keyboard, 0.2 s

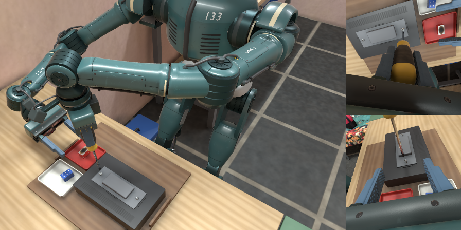R -289 638 500, 77 37 -52, -56 1 -83, 66. L -211 544 449, 0 100 0, -47 0 88, 29. Base. Camera 773, 0 72 69, 100 0 0

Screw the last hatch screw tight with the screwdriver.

L> d1 s1 q22 x28
